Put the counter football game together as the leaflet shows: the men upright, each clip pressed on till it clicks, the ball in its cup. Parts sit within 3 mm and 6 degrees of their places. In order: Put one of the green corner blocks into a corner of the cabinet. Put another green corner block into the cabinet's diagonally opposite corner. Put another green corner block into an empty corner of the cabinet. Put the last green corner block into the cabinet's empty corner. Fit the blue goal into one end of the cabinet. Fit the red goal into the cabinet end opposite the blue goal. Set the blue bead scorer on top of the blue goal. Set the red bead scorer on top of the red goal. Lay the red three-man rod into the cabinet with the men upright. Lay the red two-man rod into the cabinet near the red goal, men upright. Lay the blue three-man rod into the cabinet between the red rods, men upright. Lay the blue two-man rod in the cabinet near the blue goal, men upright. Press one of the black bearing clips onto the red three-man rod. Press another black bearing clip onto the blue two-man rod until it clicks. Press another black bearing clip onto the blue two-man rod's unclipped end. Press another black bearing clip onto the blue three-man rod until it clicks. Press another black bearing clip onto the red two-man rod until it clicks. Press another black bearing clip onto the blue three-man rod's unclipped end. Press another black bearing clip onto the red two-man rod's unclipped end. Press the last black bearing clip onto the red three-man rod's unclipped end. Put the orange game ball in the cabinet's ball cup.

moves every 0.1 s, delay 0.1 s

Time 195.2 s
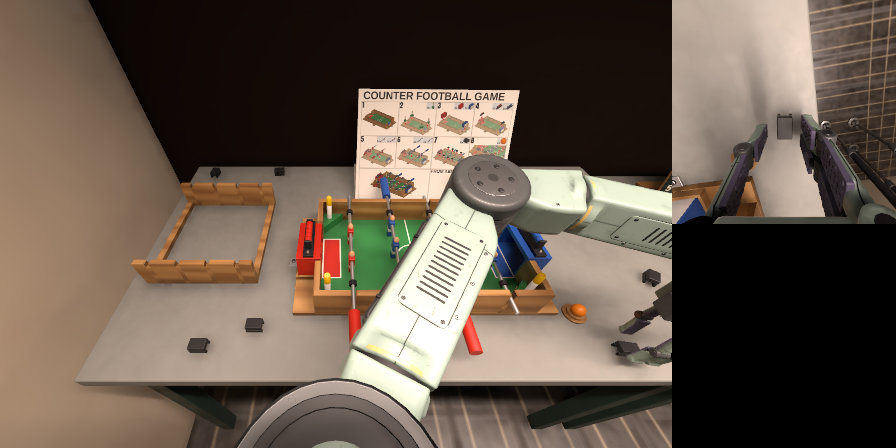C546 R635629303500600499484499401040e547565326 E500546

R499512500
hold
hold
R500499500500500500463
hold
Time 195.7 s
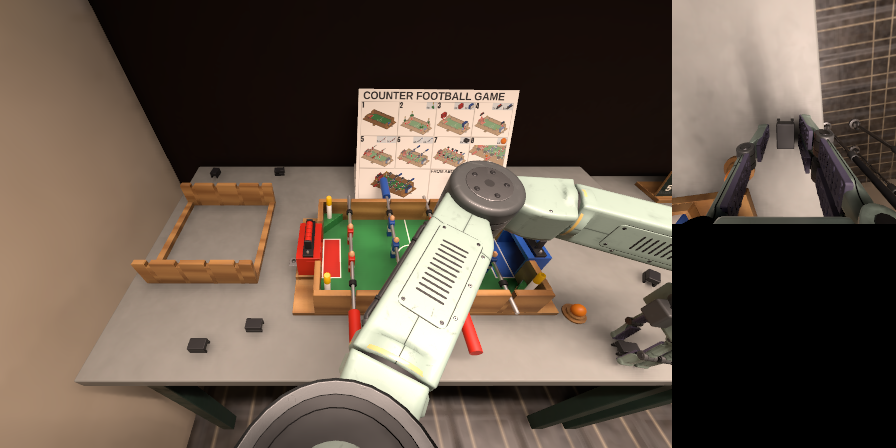C546 R634634303500600500484500401037e547568327 E500546

hold
hold
hold
hold
hold
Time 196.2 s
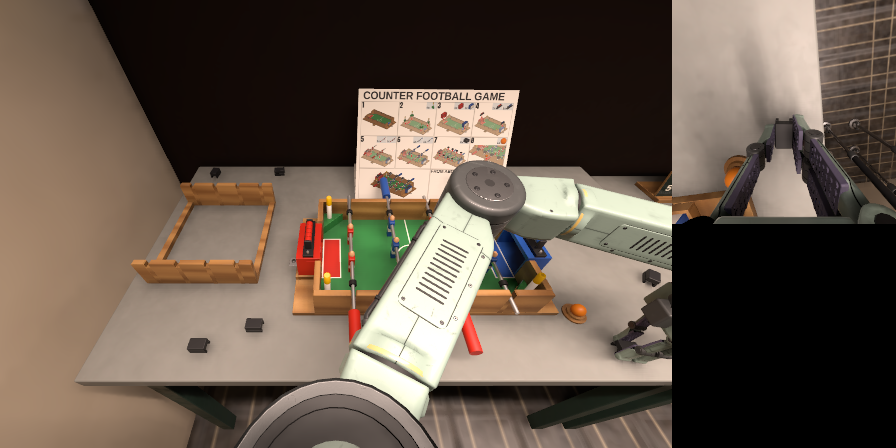C546 R634633303500600500484500401021e547567327 E500546

hold
hold
hold
R494489501
R485478501500499500500
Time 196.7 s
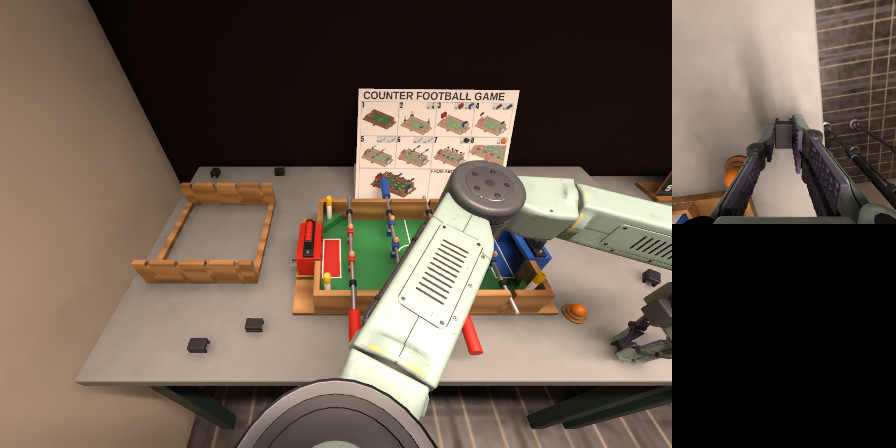C546 R634633303500600499484499401020e547567327 E500546

R468472503500497500500
R452472505500496500500
R443473509500495501500
R441475513499495501500
R441476520499495501500e441489513
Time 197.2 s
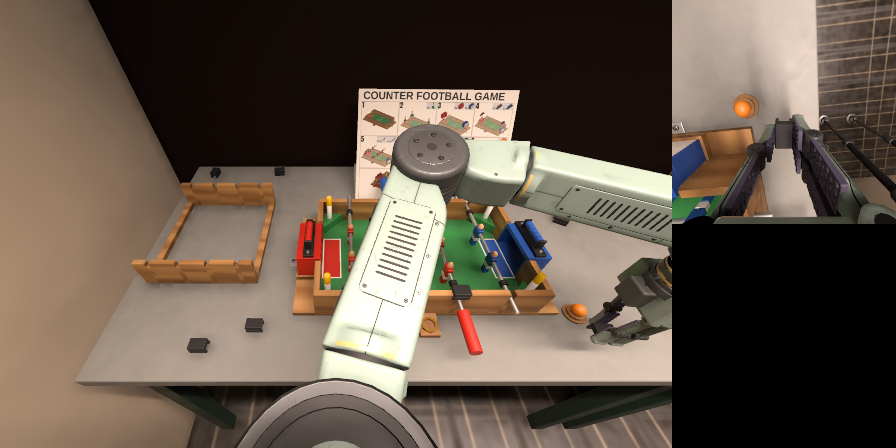C546 R612618306501600501490501400020e529558334 E500546

R444477525499495501500e442493509
R449479528500495501500
R454483529500496501500
R468496522500497501500
R480506514500498501500
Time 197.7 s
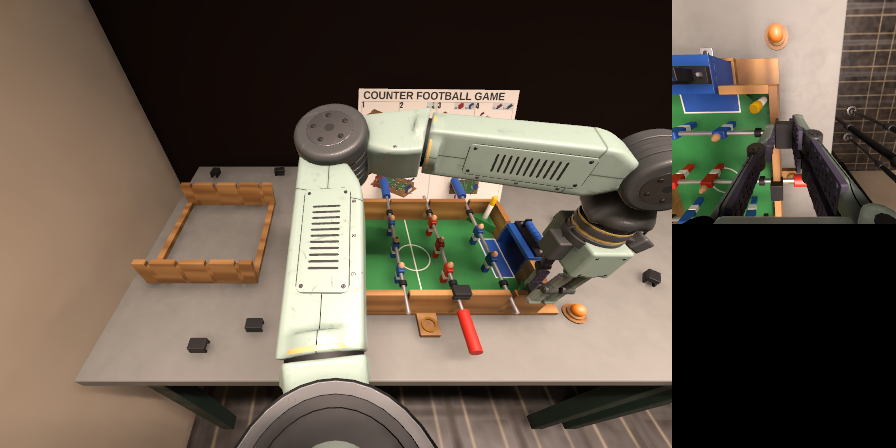C546 R585608320501600500499500400020e498553338 E500546

R491507506
R498502502
hold
hold
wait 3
R501508498
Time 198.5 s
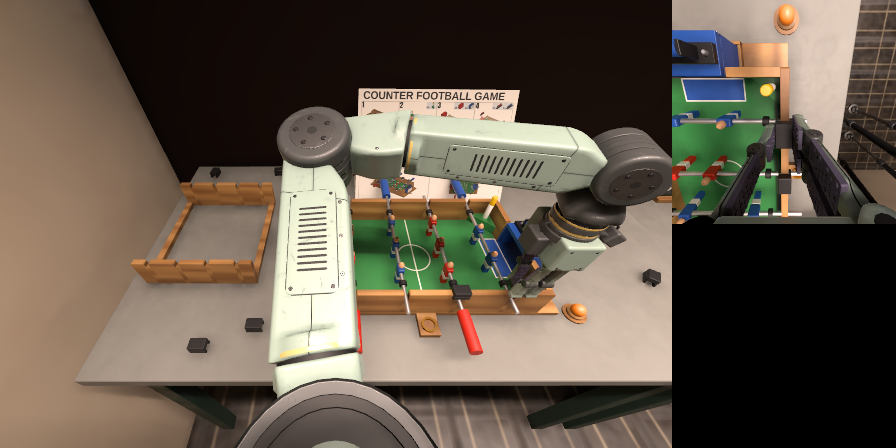C546 R581610322501600500500500400020e492554338 E500546

R502514497500500501500
R501510501
R500502505
R500501505500499500500
R500500503
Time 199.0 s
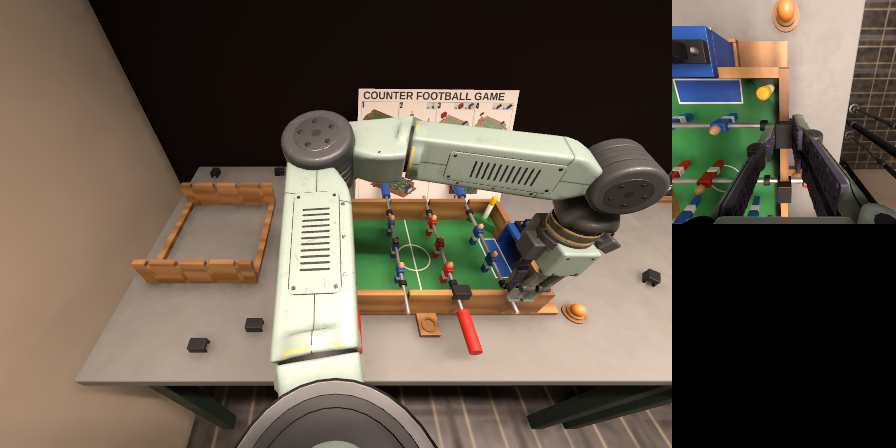C546 R582613322500600499500499400020e493556338 E500546

R500503501
R500505500
R500505500
hold
hold
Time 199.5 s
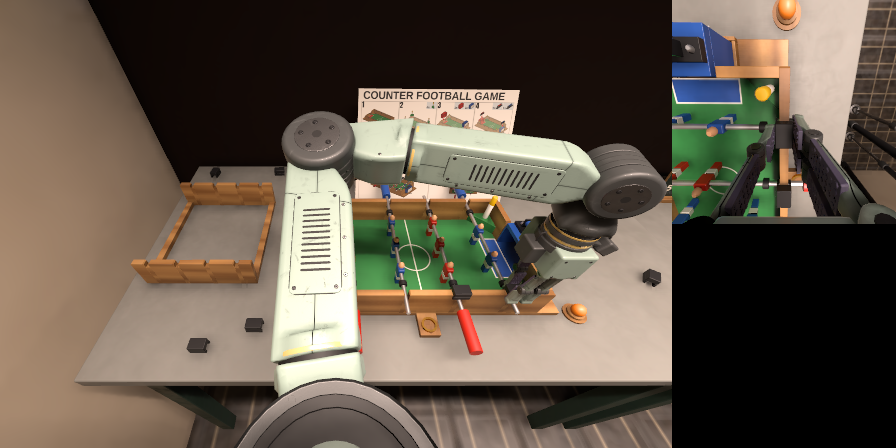C546 R582615322500600500500500400020e493556338 E500546

hold
R500504500
R500508500
R500512500
R500515500
R500515501
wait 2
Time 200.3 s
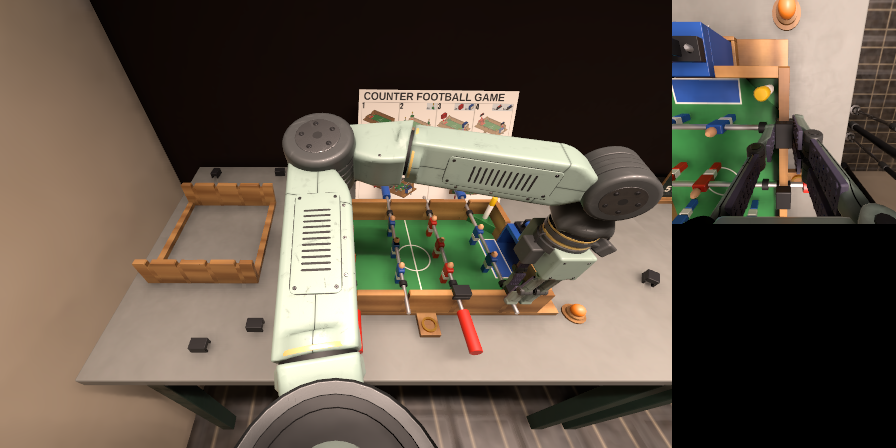C546 R582615322500600500500500400020e494557339 E500546

R500507501
R500500501
R500498501
hold
hold
R500498500501500500516
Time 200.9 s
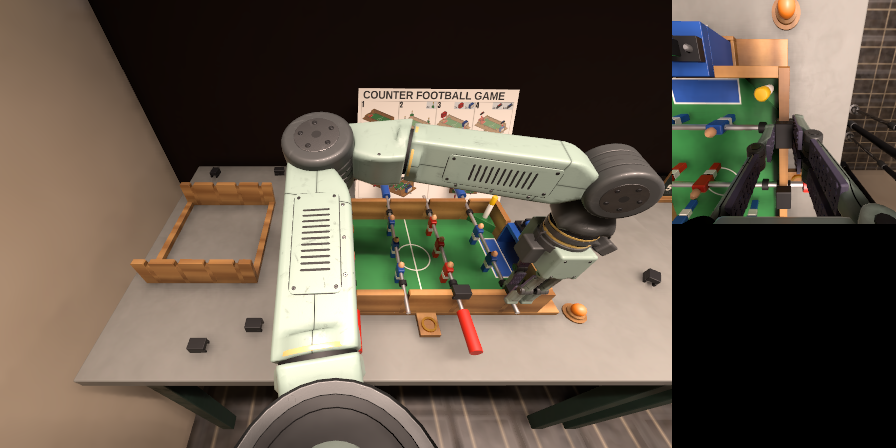C546 R582615322500600500500500400020e493556338 E500546

hold
R500499500
hold
hold
hold
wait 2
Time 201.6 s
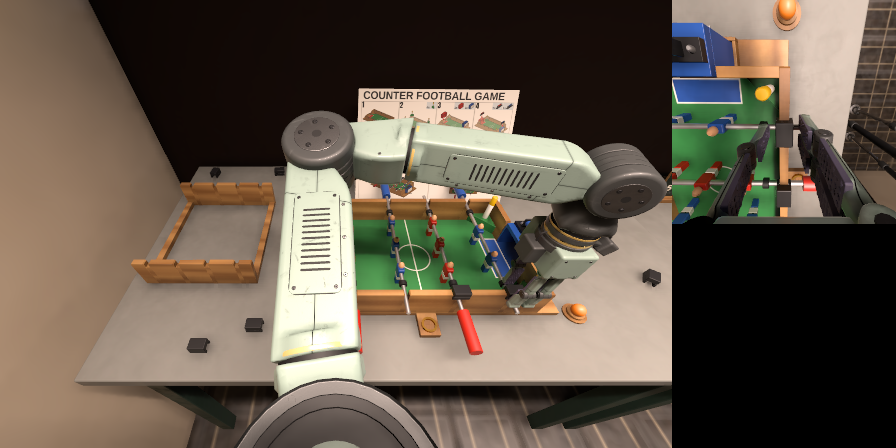C546 R582615322500600500500500400036e493556338 E500546

R500487500
R500473500
R500469500
R500473500
R500485500
